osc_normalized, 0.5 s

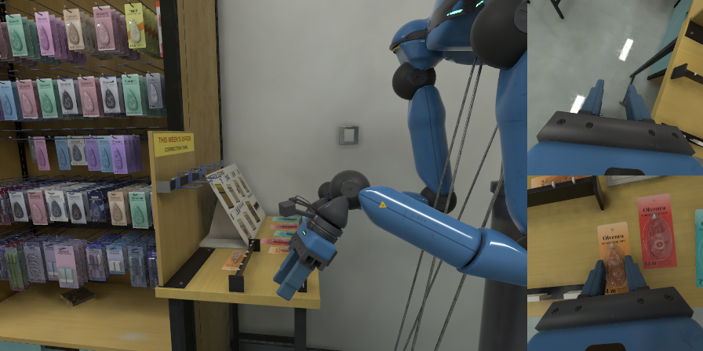R 433 -242 21, 54 3 -84, 5 -100 0, 36. L 429 195 117, 55 14 -82, 24 -97 0, 40. Base. Camera 384 719 410, 15 -98 -14, -99 -15 -2

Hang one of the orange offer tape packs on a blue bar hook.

[0.015, 0.001, 0.315, -0.003, -0.024, 0.007, 0.99, 0.000, 0.000, 0.000, 0.000, 0.000, 0.000, 0.15, 0.000, 0.000, 0.000]
